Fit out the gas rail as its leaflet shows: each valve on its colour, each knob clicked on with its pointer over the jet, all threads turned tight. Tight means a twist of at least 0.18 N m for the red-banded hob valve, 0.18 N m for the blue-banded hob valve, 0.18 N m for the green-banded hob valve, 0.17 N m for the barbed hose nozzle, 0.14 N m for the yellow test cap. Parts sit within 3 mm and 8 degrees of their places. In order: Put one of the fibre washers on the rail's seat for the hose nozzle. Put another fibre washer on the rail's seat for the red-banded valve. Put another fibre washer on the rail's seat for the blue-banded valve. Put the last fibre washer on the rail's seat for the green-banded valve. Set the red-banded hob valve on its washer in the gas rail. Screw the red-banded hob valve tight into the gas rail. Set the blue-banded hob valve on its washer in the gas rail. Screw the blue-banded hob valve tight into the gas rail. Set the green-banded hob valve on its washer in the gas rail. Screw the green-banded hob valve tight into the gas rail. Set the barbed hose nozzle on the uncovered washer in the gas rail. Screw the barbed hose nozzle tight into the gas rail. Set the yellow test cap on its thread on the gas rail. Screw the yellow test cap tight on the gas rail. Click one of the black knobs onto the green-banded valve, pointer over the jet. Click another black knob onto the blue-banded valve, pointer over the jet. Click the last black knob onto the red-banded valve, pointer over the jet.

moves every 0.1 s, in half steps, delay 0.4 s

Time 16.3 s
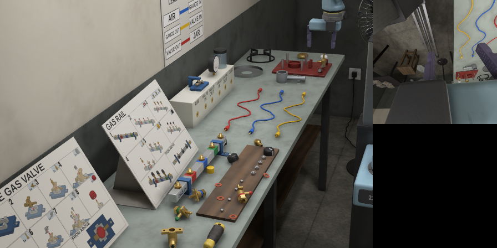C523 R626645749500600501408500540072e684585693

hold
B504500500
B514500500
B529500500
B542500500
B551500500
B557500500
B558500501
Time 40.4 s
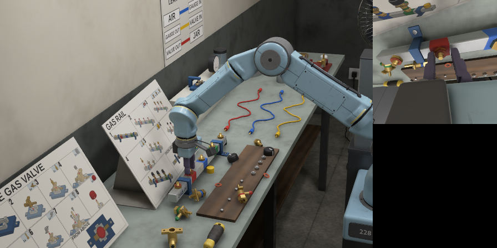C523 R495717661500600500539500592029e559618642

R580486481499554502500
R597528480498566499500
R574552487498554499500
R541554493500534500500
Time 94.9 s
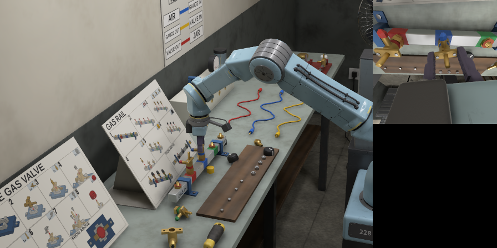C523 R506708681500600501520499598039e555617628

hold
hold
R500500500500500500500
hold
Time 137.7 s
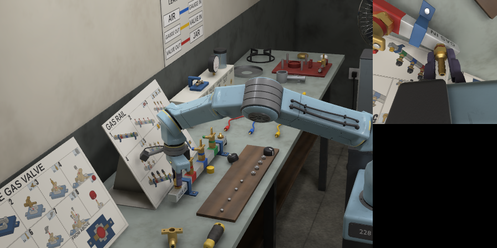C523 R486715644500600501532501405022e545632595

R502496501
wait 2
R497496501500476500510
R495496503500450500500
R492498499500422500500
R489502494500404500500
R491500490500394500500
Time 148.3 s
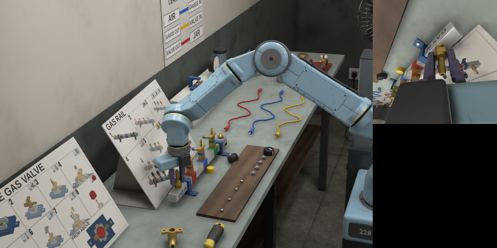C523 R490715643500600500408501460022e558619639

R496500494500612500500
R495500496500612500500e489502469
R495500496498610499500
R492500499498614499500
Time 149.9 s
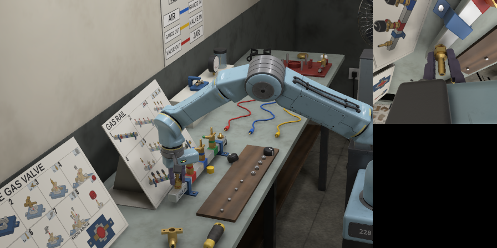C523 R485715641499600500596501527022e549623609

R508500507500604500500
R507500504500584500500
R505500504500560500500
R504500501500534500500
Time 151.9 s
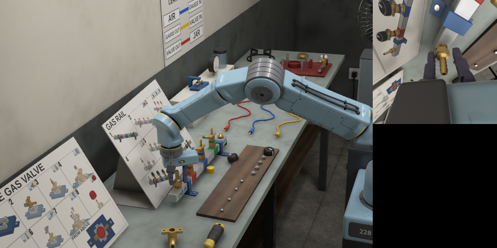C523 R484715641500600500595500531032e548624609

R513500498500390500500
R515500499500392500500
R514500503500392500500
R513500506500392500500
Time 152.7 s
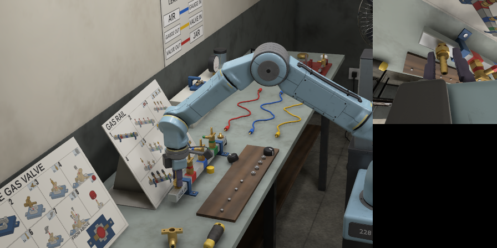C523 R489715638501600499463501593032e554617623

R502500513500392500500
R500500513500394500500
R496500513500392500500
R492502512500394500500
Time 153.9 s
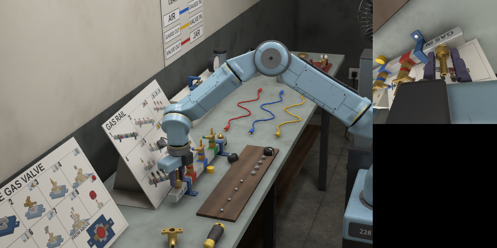C523 R489715644500600501434501425024e558620644

R503500492500612500500
R500500494500612500500
R498500493500614500500
R497500495501612498500
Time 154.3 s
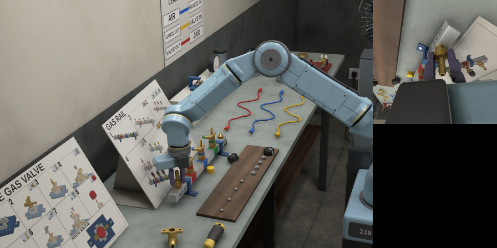C523 R490715642501600500402501480022e557618638

R497500497501610498500
R494500498499612497500
R494500500499614497500
R494500500499612497500
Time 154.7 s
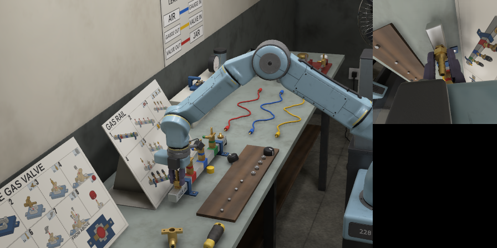C523 R489715640500600499419500558022e556617630

R495500503498612499500
R494500504498612499500
R496500507498612499500
R496500507498612499500
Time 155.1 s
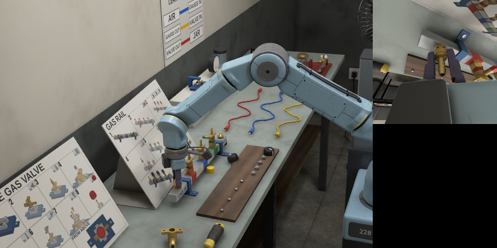C523 R487715639500600499486500599022e553618621

R497500508498612499500
R499500508498612499500
R501500509498610499500
R503500509498612499500
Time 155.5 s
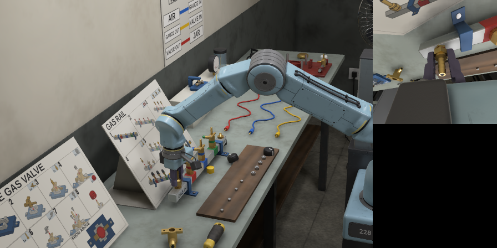C523 R485715640499600500562501578022e550621614

R503500509498612499500
R506500508500614500500e492516474
R508500509500612500500e494516473
R508500507500606500500
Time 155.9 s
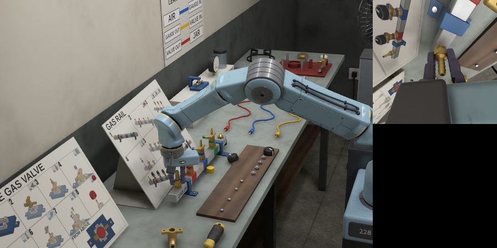C523 R484715642499600500600500508022e548625607

R507500504500588500500
R506500502500562500500
R502500501500534500500
hold
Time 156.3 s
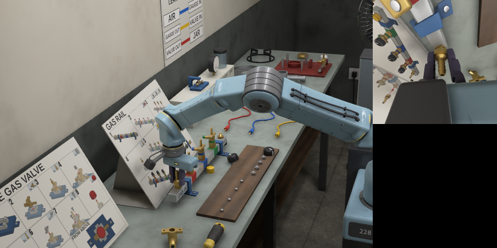C523 R485715644500600500574501433022e546628601

hold
R497500501500478500510
R493500502500454500500
R489500501500426500500
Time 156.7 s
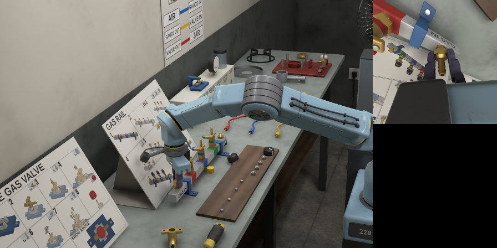C523 R487715644500600501533501406022e545632596

R491498495500406500500
R494498492500400500500
R496500488500400500500
R497500491500418500500
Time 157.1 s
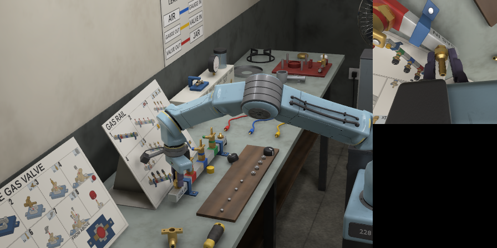C523 R486715645500600501548501412029e545631598

R502500494500446500468
R503500499500494500500
R503500503500536500500
R503500503500534500500
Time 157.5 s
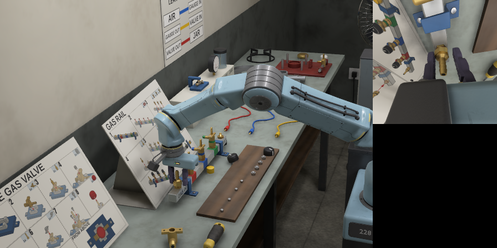C523 R484715643500600500594500467032e547627604

hold
R502500501500504500500
hold
hold
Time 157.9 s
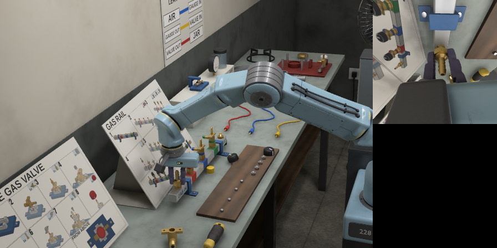C523 R485715643499600500596501474023e547626605

hold
R503500503500540500500
R504500506500572500500
R503500505500554500500
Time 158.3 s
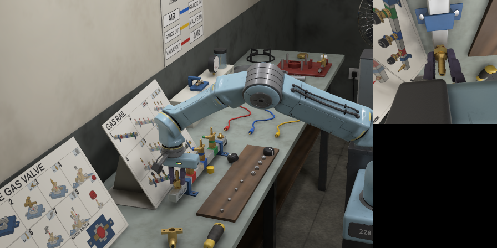C523 R485715643499600500596501471022e547626604

R501500503500524500500
R502500501
hold
R500500500500502500512
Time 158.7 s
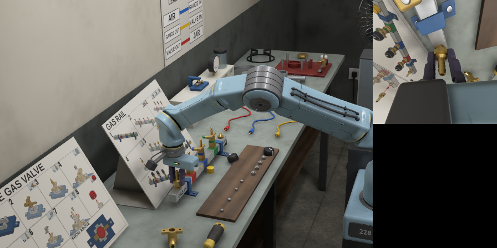C523 R485715643499600500583501444022e547627602

hold
hold
hold
hold
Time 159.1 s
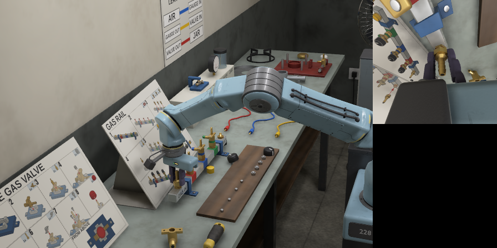C523 R485715644499600500580501440022e546628601

R500494500
R497484503500502500500
R496454505501510504500
R500426513502520507500
R519414532504536514500
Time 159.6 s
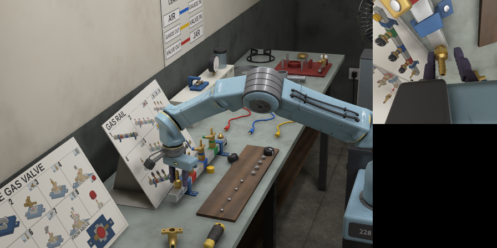C523 R485715644499600500580501440034e546628601

R541420554504550520500
R560452573502560524500
R571490583501566528500
R576522587496568530500
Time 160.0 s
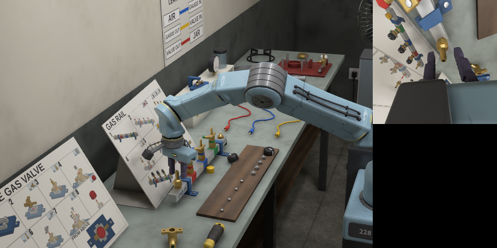C523 R485706645497600501575503434034e549624601

R576536582494566532500
R569544578492562529500
R559548568491554527500e512486563
R552552564491548527500
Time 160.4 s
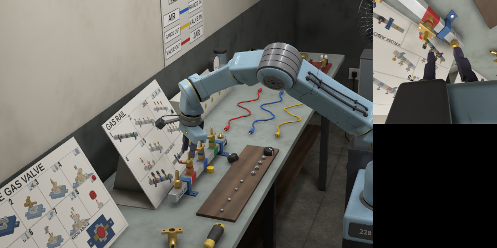C523 R496696659481598508538515409034e557611600

R549556561489542526500
R540558551490536522500e484528554
R522556541492528516500e472542533
R504548525496516511500
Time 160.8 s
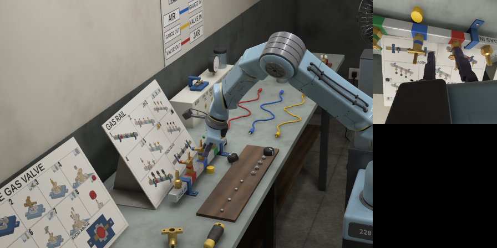C523 R511705676465593515491513401034e560607611

R498530512498506506500
R494514504
hold
hold
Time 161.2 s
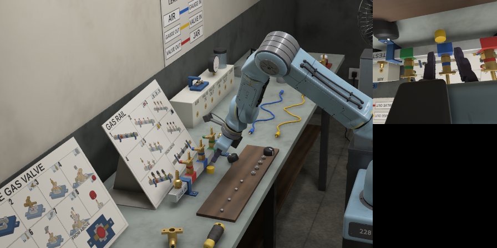C523 R520717687456587520463503407034e558612623

hold
R496510499497500501500
R490522499496500501500
R485530501496500499500
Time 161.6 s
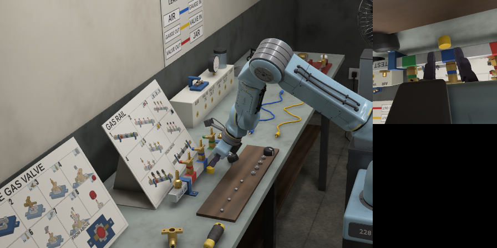C523 R519721689454587521460501408034e555616624

R483528501
R488520498
R492510497500500500466
R496504499
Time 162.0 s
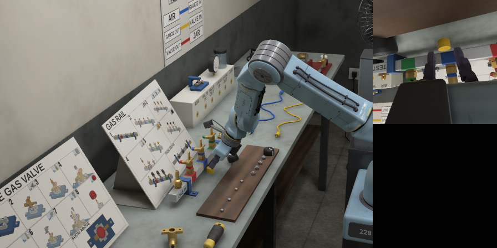C523 R518724689454587519460499408034e554618625

R498502499
hold
hold
hold
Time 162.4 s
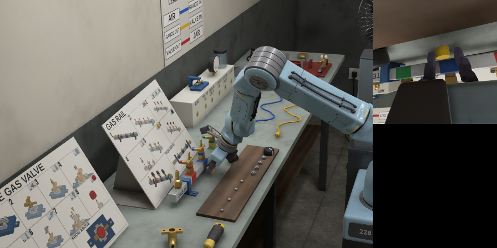C523 R515728688455587519460499408034e551622626

hold
hold
R505496497
R510486495
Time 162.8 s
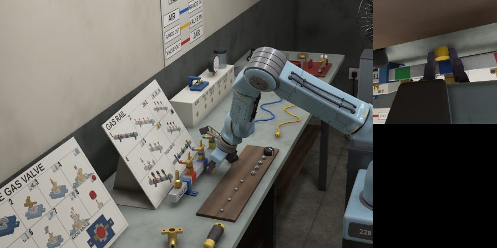C523 R515728688454587519460499408026e551622626

R517458493500494500500
R524432498499484497500
R525416521499472496500
R521418543500462494500e543456536
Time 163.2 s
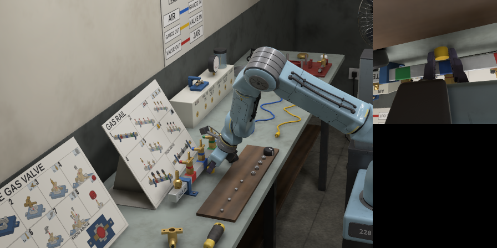C523 R516728688455587519460499408025e552622626

R516426566498450493500e535480558
R513438587500442494500
R510456607499440497500
R505474609497440501500
